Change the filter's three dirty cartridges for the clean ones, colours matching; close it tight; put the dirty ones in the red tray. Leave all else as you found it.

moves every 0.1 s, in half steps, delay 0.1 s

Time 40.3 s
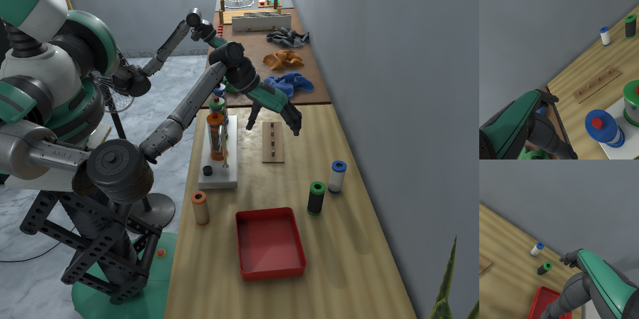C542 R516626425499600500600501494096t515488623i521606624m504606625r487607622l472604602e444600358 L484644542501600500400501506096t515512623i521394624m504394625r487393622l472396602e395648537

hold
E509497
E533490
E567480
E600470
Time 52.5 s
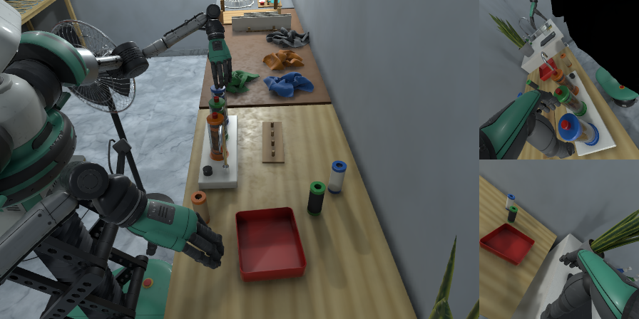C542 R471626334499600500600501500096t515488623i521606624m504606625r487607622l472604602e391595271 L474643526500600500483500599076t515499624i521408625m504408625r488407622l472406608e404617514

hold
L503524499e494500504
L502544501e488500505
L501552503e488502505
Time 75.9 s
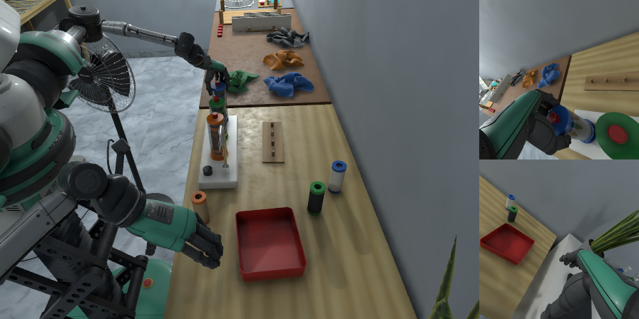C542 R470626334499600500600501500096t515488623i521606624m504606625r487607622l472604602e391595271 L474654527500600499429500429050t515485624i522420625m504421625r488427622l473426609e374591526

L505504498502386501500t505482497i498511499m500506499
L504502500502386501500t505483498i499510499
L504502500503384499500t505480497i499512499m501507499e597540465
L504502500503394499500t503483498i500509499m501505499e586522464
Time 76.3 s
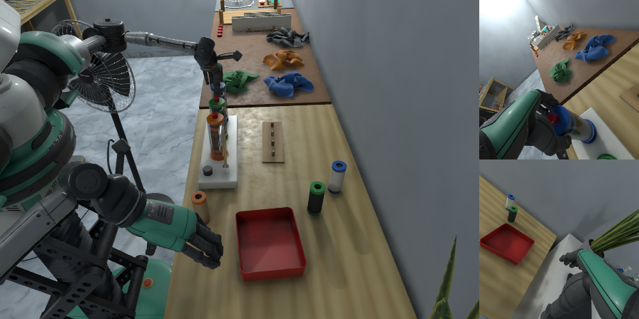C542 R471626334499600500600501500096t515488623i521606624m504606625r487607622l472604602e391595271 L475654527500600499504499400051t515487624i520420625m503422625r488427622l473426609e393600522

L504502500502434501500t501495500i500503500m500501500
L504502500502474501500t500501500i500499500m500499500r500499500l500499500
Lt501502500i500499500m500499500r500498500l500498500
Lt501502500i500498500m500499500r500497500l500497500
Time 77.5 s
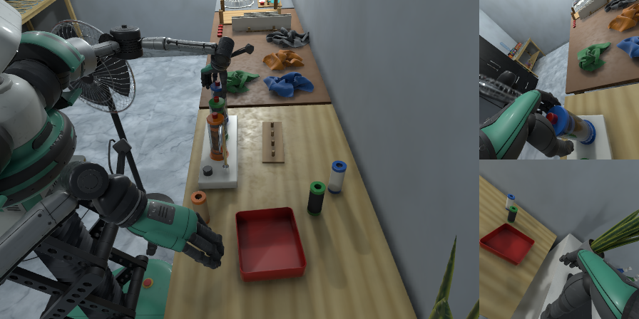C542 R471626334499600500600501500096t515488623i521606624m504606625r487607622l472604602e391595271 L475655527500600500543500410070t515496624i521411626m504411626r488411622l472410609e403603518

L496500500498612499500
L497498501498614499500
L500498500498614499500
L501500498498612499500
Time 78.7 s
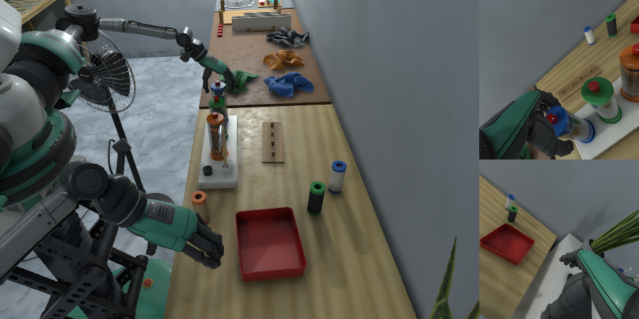C542 R471626334499600500600501500096t515488623i521606624m504606625r487607622l472604602e391595271 L475655527499600500401499515068t515495624i521411626m504412626r488411622l472410609e370589526

L502498501498598499500
L503498499498606499500
L503498499498612499500t500499500m500501500r500501500
L501500498500614500500t500495500i500506500m500505500r500504500l500504500e617530470
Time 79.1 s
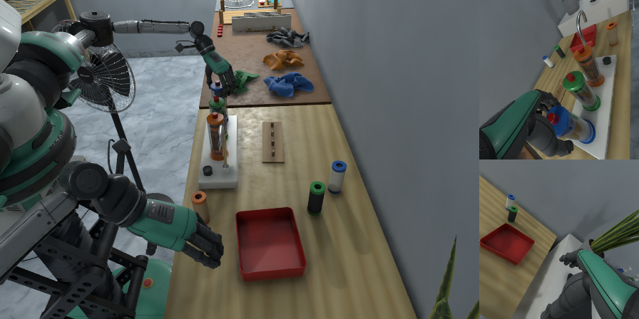C542 R471626334499600500600501500096t515488623i521606624m504606625r487607622l472604602e391595271 L475654527500600500433500574068t515495624i521411626m504412626r488411622l472410609e383595525

L500500500500614500500i500509500l500504500
L500498500502614501500t500495500i500504500m500505500r500505500l500503500
L498500499501614503500t500495500i500504500m500505500r500505500l500499499
L500498500501582503500t500499500i500501500m500501500r500506500l499499498
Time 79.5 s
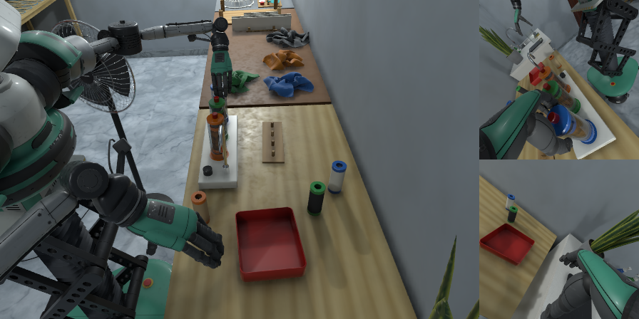C542 R471626335499600500600501500096t515488623i521606624m504606625r487607622l472604602e391595271 L475655527502600500510500600058t515490624i521418626m504416626r488415622l473417611e407600517

L500496500501536503500t501483498i500509499m500504499r500506500l499503498
L497498501503508504500t502466492i500518497m501508498
Lt504455486i500525495m501512497
Lt507446476i499532491m501514496l500501500
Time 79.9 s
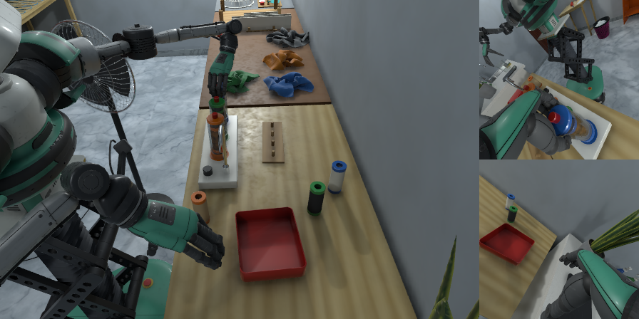C542 R471626334499600500600501500096t515488623i521606624m504606625r487607622l472604602e391595271 L475654526501600499545501589050t515485624i521419625m504421625r488422622l473420609e418600510

L497498501502498501500t507448478i499531492
L498500499502468501500t507449479i499534491m500517496r500505500l500505500
L496502498502424501500t507456484i500529494m500515497l500505500e422496551
L496502500503394499500t506463489i499524496m500512498
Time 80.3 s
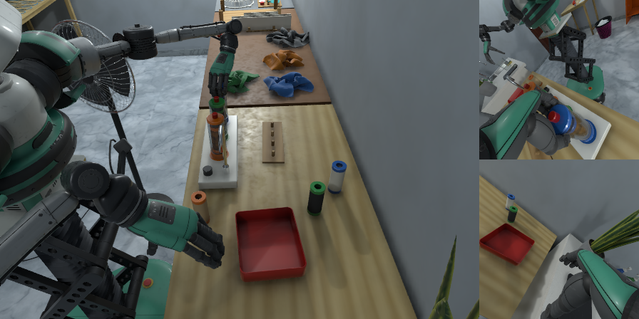C542 R471626334499600500600501500096t515488623i521606624m504606625r487607622l472604602e391595271 L476654527500600500537500593048t513484624i521419625m504421625r488424622l472422609e416601511

L496502500500386500500t505470493i499520497m500509499
L496502498500384500500t505479496i499515498m500507499
L497504496500384500500t505486498i499511499m500505499
L497504496501388498500t504489499i499509499m500504499
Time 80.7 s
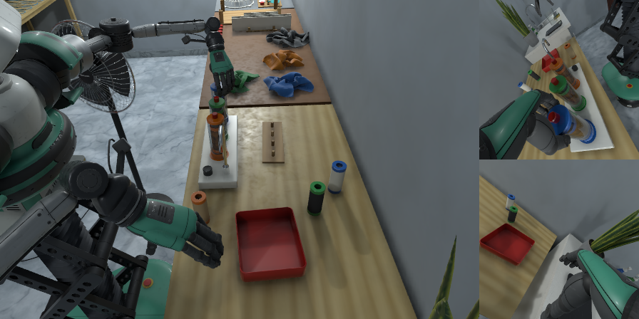C542 R471626335499600500600501500096t515488623i521606624m504606625r487607622l472604602e391595271 L475654527500600500452499587050t514485624i521419625m504421625r488428622l472426609e386596524

L497504496501392498500t504489499m500503500
L497504496500400500500t504481498i500512499m500504500
L498504495500410500500t505470494i500517498m500507499
L498506495500418500500t506459488i500523496m500510498
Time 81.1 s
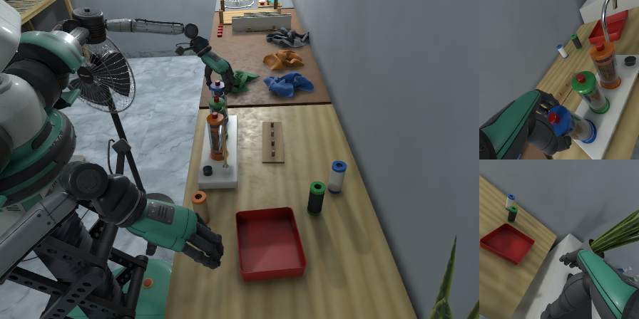C542 R471626334499600500600501500096t515488623i521606624m504606625r487607622l472604602e391595271 L475654527500600500408499539051t514487624i521420625m504422625r488428622l472426609e373591526

L499506493500422500500t506460488i499524495
L501506494500422500500t506462489i499523495
L501504494500420500500t507466491i499521496m501510498
L503504495502412501500t507469492i500519497m501509498
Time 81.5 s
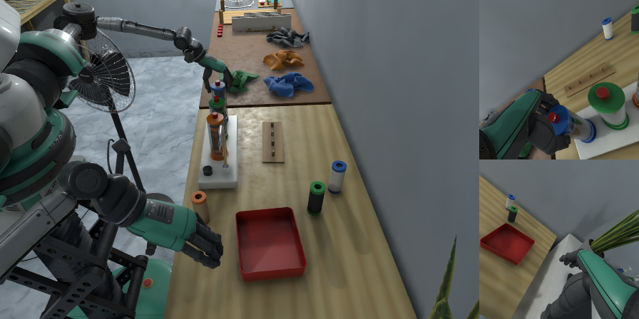C542 R471626334499600500600501500096t515488623i521606624m504606625r487607622l472604602e391595271 L475654527500600500402500482049t514485624i520420625m503422625r488428622l472426609e369587525

L504504495503400499500t506475495i500517498m501507499
L504504495501392498500t504480496i500514498m501506499
L506504496501388498500t504482497i500513498m501505499
L504504497502416501500t502483497i499512498
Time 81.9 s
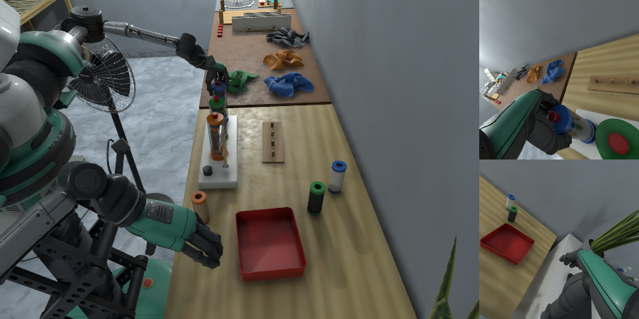C542 R470626334499600500600501500096t515488623i521606624m504606625r487607622l472604602e391595271 L475654527500600499436500423050t516485624i521419626m504422625r488428622l472426609e376591526

L504504497502458501500t502478496i499515498
L500504500t502471494i499519497m500508499
Lt503465491i499523496m500510498
Lt503463490i499524496
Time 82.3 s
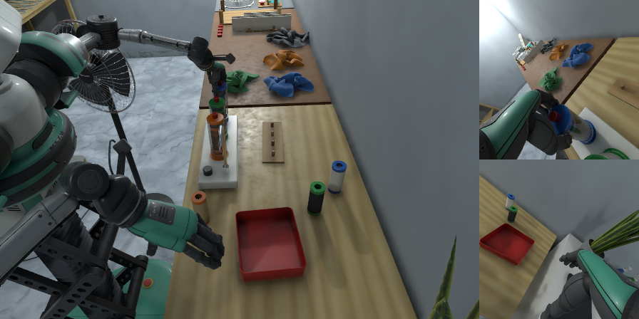C542 R471626334499600500600501500096t515488623i521606624m504606625r487607622l472604602e391595271 L475654527500600500470500405050t516485624i521419625m504422625r488428622l472426609e385597525

Lt503464490
L503498499t503465491i500523496
L503492499t502467492i500522496m501509498
L502490501t502470493i500519497m501508498
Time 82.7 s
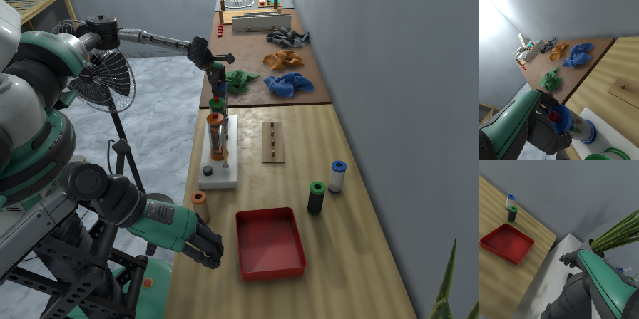C542 R471626334499600500600501500096t515488623i521606624m504606625r487607622l472604602e391595271 L475654527499600500470500405049t516485624i520419626m503422625r488428622l472426609e385597525

Lt501474494i500518497
Lt501477496i500516498m500507499
Lt501479496i499515498m500506499
Lt501480497i499514498
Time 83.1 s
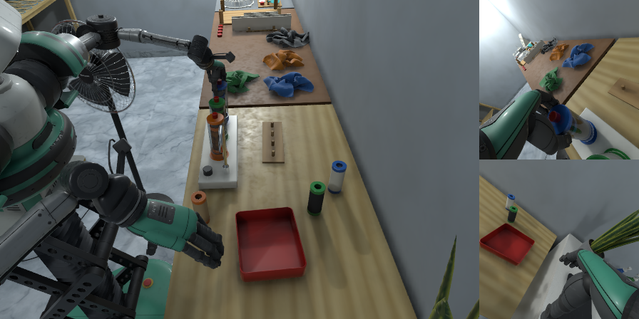C542 R471626334499600500600501500096t515488623i521606624m504606625r487607622l472604602e391595271 L475653527500600500470500405050t516485624i521419626m504422625r488428622l472426609e385597525

L500476500500506500500i499515498
L500446500500512500500t501476495i500517497m501507498
L500422500500522500500t501471493i500520497m501508498
L498412499500532500500t502470493
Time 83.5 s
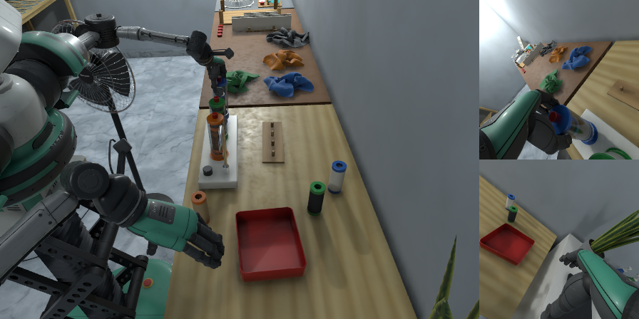C542 R471626335499600500600501500096t515488623i521606624m504606625r487607622l472604602e391595271 L475648527500600500466500406050t516485625i521419626m504422625r488428622l472426609e384595525

L498408499500538500500t502469492
L500408500500538500500m500509498
L502410501500538500500t502471493
L504410502498538499500
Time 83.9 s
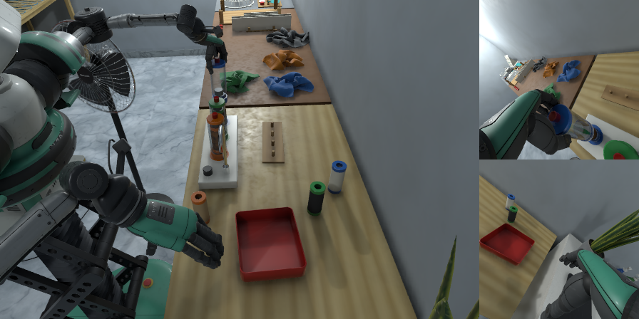C542 R471626334499600500600501500096t515488623i521606624m504606625r487607622l472604602e391595271 L475629527500600500443500418049t516484624i522419626m504421625r488428622l472426609e378591526

L518426513498538499500t502473493
L539450530500534500500t502474494i499519497m500508498
L563486544500524500500t502475495
L577522553t502476495i499518497e566518492
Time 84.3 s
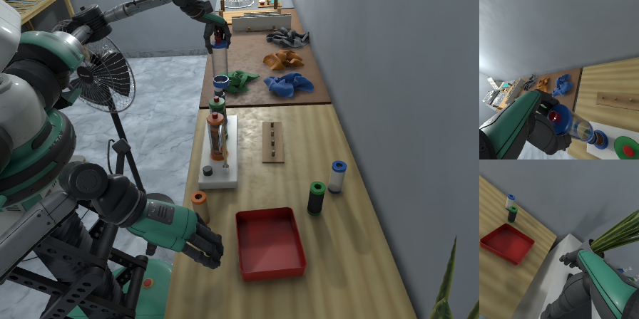C542 R471626334499600500600501500096t515488623i521606624m504606625r487607622l472604602e391595271 L479613530500600500423500436049t516485624i522419626m504421625r488428622l472426609e379590525

L578550556e561516490
L570566552
L558584541
L546594534
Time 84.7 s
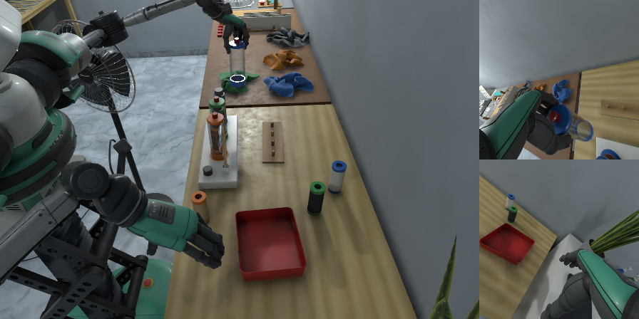C542 R471626335499600500600501500096t515488623i521606624m504606625r487607622l472604602e391595271 L495622541500600499420499440049t516485624i521419626m504421625r488428622l472426609e392594523

L534602526t502474495i499519497
L524606519
L513602511
L505592504
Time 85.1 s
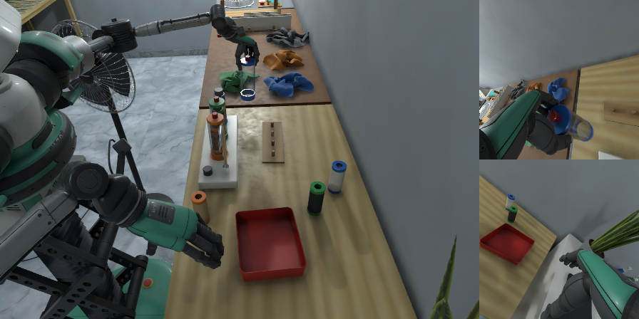C542 R471626334499600500600501500096t515488623i521606624m504606625r487607622l472604602e391595271 L503645547500600499420499439049t516485624i521419626m504422625r488428622l472426609e399601520

L499576502
L500564500
L500552500e504508497
L498546499t501477496i499516498m501507499
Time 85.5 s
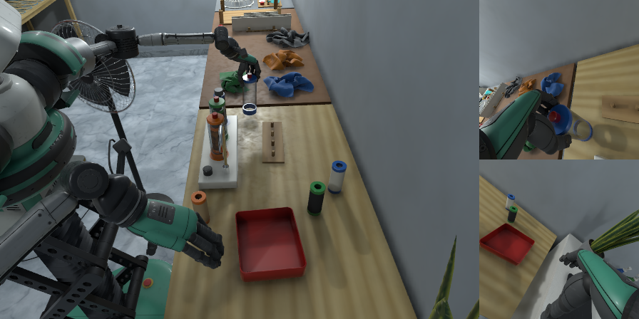C542 R471626334499600500600501500096t515488623i521606624m504606625r487607622l472604602e391595271 L504659547500600500421500439049t516485625i521419626m504422625r488428622l472426609e400604519

L498528499t500490499i500507500m500503500
L498512499500498500500t500501500i500499500m500499500
Lm500499500r500499500l500499500
Lt501501500i500498500m500498500r500497500l500497500
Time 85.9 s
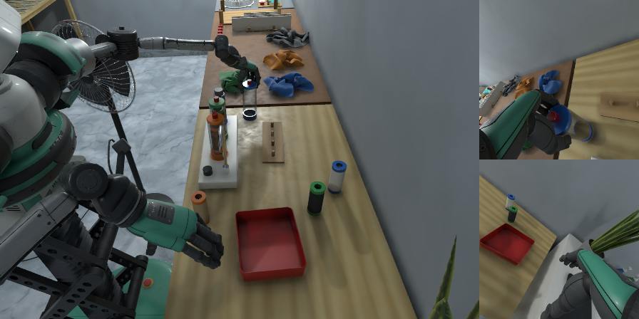C542 R471626334499600500600501500096t515488623i521606624m504606625r487607622l472604602e391595271 L503665548501600500421500439051t515486625i521419626m503421625r488428622l472426609e401605519

Lt501502500i500498500m500498500r500496500l500496500
Lt501505500i500496500m500496500r500494500l500494500
Lt500511500i500491500m500491500r500485500l501489500
Lt500511500i500490500m500489500r500483500l501488499
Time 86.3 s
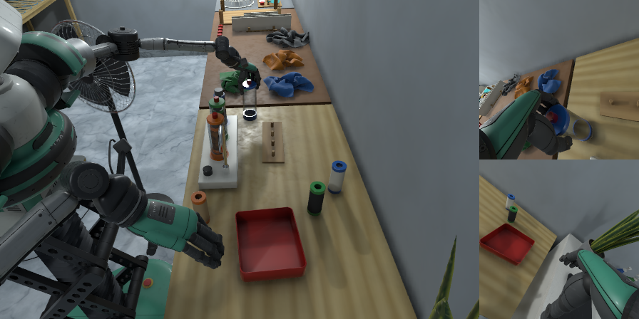C542 R471626335499600500600501500096t515488623i521606624m504606625r487607622l472604602e391595271 L504666547500600500421500438057t516489625i521416626m503418625r488424622l472421609e401605519

Lt499507500i500494500l500488498
L500490500i500499500
L500470500
L500450500
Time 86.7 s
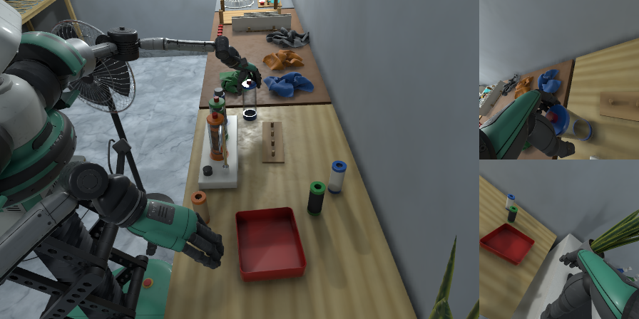C542 R471626334499600500600501500096t515488623i521606624m504606625r487607622l472604602e391595271 L504665547500600500421500438077t515499625i521407626m503407625r488407622l472406608e401605519

L500438500
L500438500
L500442500
L500458500
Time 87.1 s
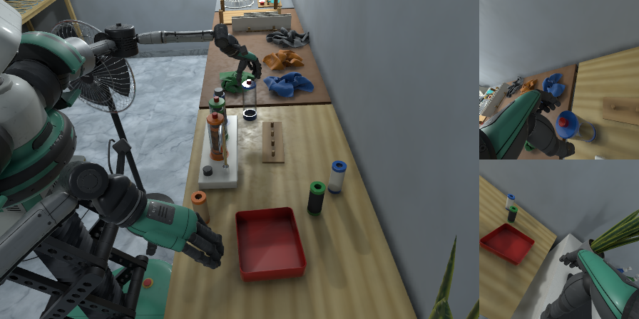C542 R471626334499600500600501500096t515488623i521606624m504606625r487607622l472604602e391595271 L504652547500600500421500438077t515499625i521407626m503407625r488407622l472406607e400602520

L500478500
L500494500
hold
hold
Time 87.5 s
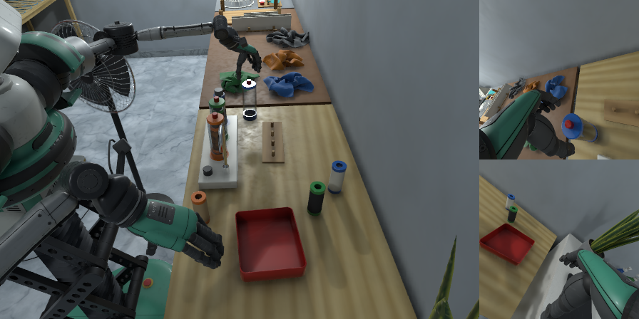C542 R471626334499600500600501500096t515488623i521606624m504606625r487607622l472604602e391595271 L504648547500600500421500438077t515499625i521407626m503407625r488407622l472406607e400601520

hold
hold
L500500500
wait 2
L500500500 B502500500
B508500500
B517500500
B526500500
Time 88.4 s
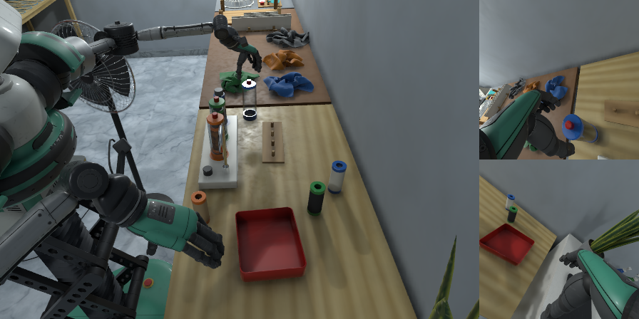C542 R471625334500600500600500500096t515488623i521606624m504606625r487607622l472604602e393595271 L504648547500600500421500438077t515499625i521407626m503407625r488407622l472406607e401601520

B532500500
B536500500
B535500500
B532500500
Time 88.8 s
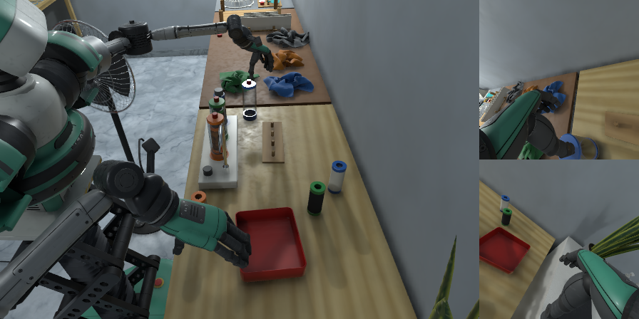C542 R485626334499600500600501500096t515488623i521606624m504606625r487607622l472604602e405595271 L518648547500600500421500439077t515499625i521407626m503407625r488407622l472406607e414601520

B525500500
B517500500
B508500500
hold
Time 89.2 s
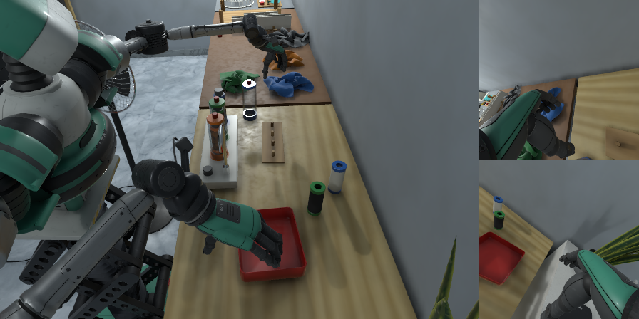C542 R497626334499600500600501500096t515488623i521606624m504606625r487607622l472604602e416595271 L529649547500600500421500438077t515499625i521407626m503407625r488407622l472406607e425601520

hold
hold
hold
hold
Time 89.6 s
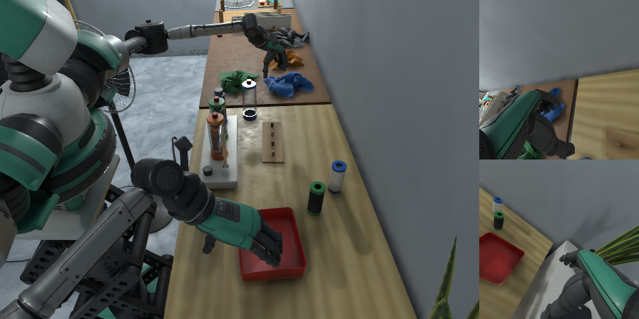C542 R496626334500600500600500500096t515488623i521606624m504606625r487607622l472604602e417595271 L529648547500600500421500438077t515499625i521407626m503407625r488407622l472406607e425601520

hold
L500500500
hold
hold
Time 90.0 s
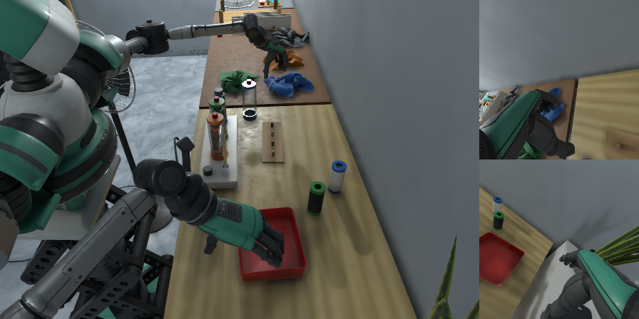C542 R497626334499600500600501500096t515488623i521606624m504606625r487607622l472604602e417595271 L529648547500600500421500438077t515499625i521407626m503407625r488407622l472406607e425601520

hold
L474496490500508500500t500496500i500503500m501505500r500504500l500504502
L444490477500516500500
L418482471500520500500m500505500r500504500
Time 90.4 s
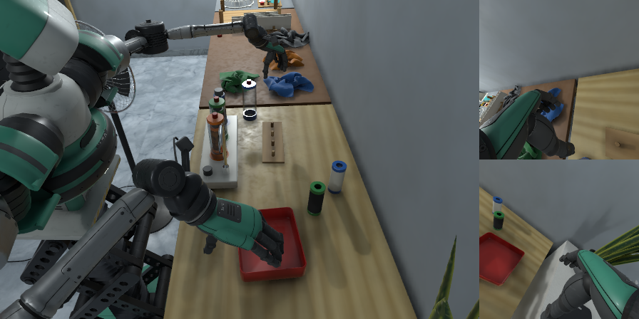C542 R497626334499600500600501500096t515488623i521606624m504606625r487607622l472604602e417595271 L528648546500600500420500440075t515499625i521408626m504408625r488407622l472406608e423601521

L406474465500524500500t500496500i500503500m500504500r500504500l500503501
L400472463499528502500
L399474460497528501500t500497500i500503500
L398482459497528501500t500501500i500499500
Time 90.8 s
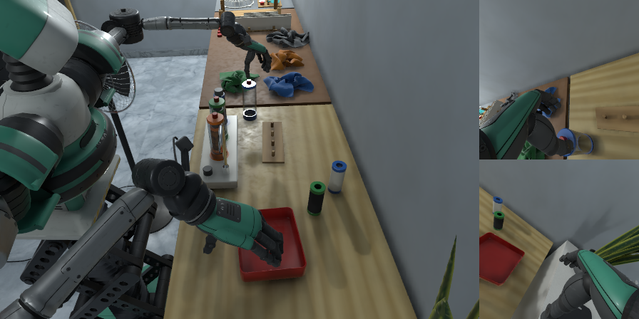C542 R496626335499600500600501500096t515488623i521606624m504606625r487607622l472604602e417595271 L509644540501600501411501455066t515494625i521412626m504414625r488413622l472411609e402591526

L398490459497528501500t500491500i500504500m500503500e399452484
L398504459497528501500t500499500i500500499m499500500
L403518462497528501500t500494500i500502500m500502500
L419532470499524502500t500503500m500499500
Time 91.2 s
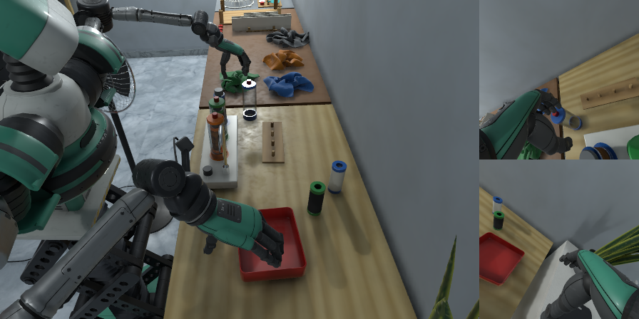C542 R496626334499600500600501500096t515488623i521606624m504606625r487607622l472604602e417595271 L488642531501600501404501473058t515489625i521415626m504416625r488414622l472412609e381581523

L443538476499520502500
L469528487
Lm500499500
hold
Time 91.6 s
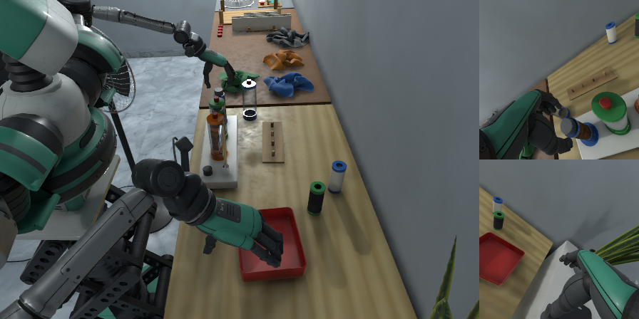C542 R496626334499600500600501500096t515488623i521606624m504606625r487607622l472604602e417595271 L476648526501600501401501487061t515491625i521415626m504415625r488414622l472412609e371576518

hold
L500516500
L499532502
L499542502
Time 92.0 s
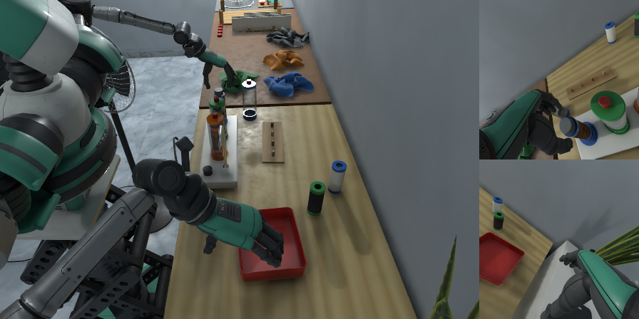C542 R496626334499600500600501500096t515488623i521606624m504606625r487607622l472604602e417595271 L476651526500600500401500487062t515491625i521415626m504415625r488414622l472412609e372577519

L499542502t500499500i500501500m500503500r500502500l500501500
L497538501t500497500i500503500m500505500r500504500l500504500
L497532501m500505500r500505500
L500518500t500496500i500504500r500505500l500504500
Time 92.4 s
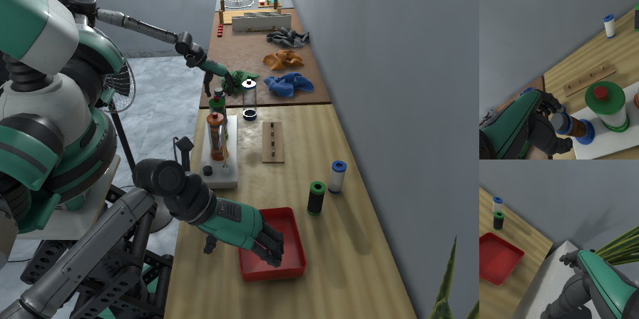C542 R496626334499600500600501500096t515488623i521606624m504606625r487607622l472604602e417595271 L475658527500600500401500487059t515491625i521416626m504417625r488415622l472414610e374577520

Li500504500l500503500
Li500501500m500501500
Lt500491499i500504499m500504499r500505500l500506500
Lt500496500i500505500m500505500l500503500
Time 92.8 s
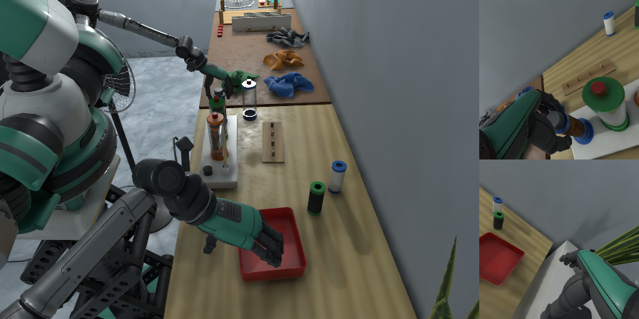C542 R496626334499600500600501500096t515488623i521606624m504606625r487607622l472604602e417595271 L475661527500600500401500487052t515487625i521420626m504420625r488420622l472418610e375578520

Lt500492500i500510500m500510500r500505500l500507500
Lt500496500i500505500m500504500r499506500l500503500
Lt500496500i500506500m500505500l500503500
Lt500493498i500504499m500501499r500506500l500506500
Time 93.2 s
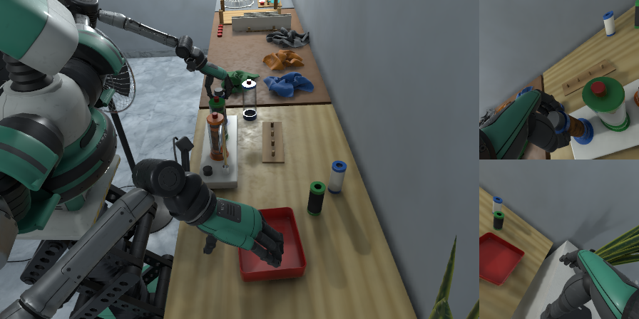C542 R496626334499600500600501500096t515488623i521606624m504606625r487607622l472604602e417595271 L475661527500600500401500487039t515481625i521427626m504427625r487428622l472425610e375578520

Lt501483496i500509498m500504499
Lt502474493i500513497m500506498
Li499514497m500507498
Lt502475494i499515497m500509498r500502500l500502500
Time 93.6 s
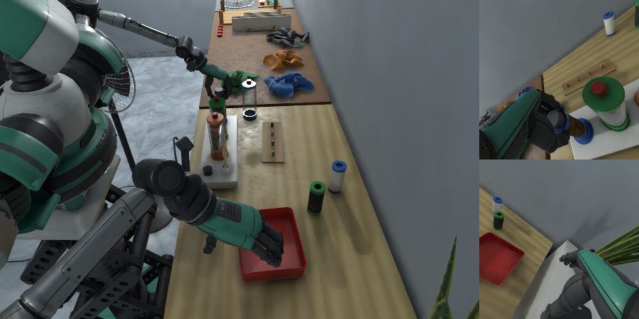C542 R496626334499600500600501500096t515488623i521606624m504606625r487607622l472604602e417595271 L475661527500600500401500487036t515478624i522427626m504427625r488432622l472430610e375578520

Li499516496
hold
Lm501509497
hold
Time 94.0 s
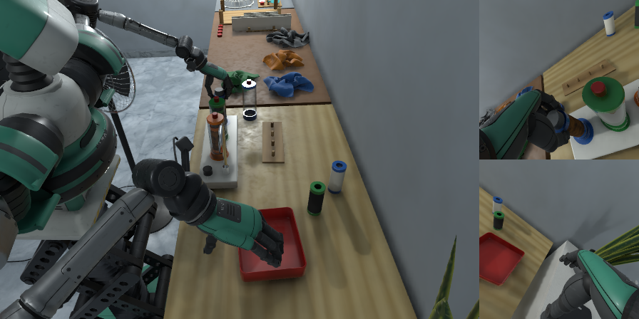C542 R496626334499600500600501500096t515488623i521606624m504606625r487607622l472604602e417595271 L475661527500600500401500487036t515478624i521427626m504427625r488434622l472432610e375578520

L500496500
L500472500
L500444500e479498492
L499428497
L501422498
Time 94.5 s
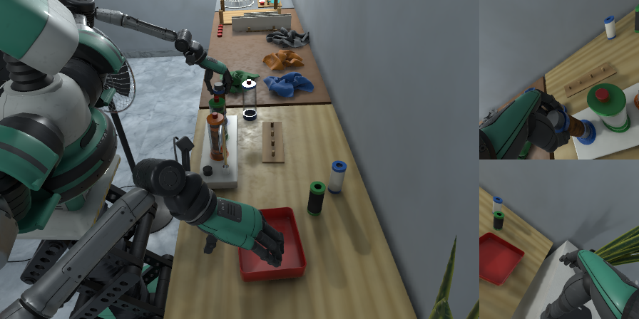C542 R496626334499600500600501500096t515488623i521606624m504606625r487607622l472604602e417595271 L475651527500600501401500487036t515478624i521427626m504427625r488434622l472432610e371577519

L500420500
L502420501
L502420501
L504422497
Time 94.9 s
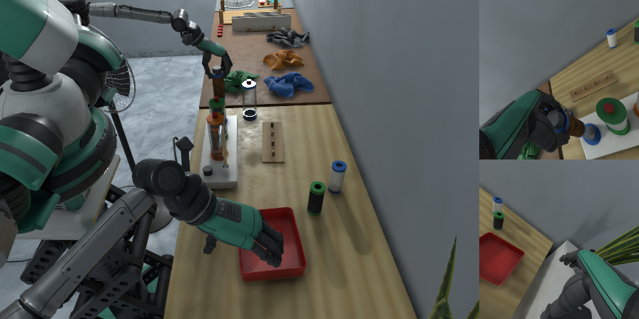C542 R496626334499600500600501500096t515488623i521606624m504606625r487607622l472604602e417595271 L475637526500600501401500487036t515478624i521427626m504427625r488434622l472432610e368576517

L522428482
L544438464
L553456437
L550472415
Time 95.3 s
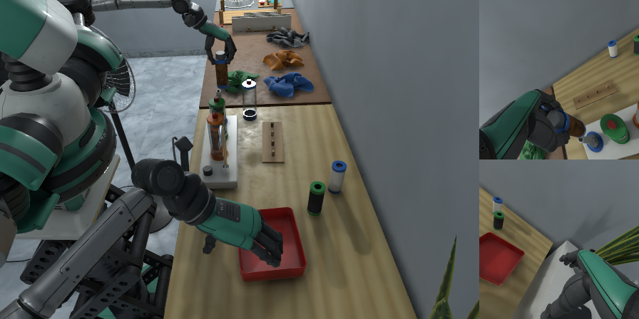C542 R496626334499600500600501500096t515488623i521606624m504606625r487607622l472604602e417595271 L483621519500600500401500487036t515478624i521427626m504427625r488434622l472432610e374576520

L544486401e558522522
L537494396
L532498393
L529504394
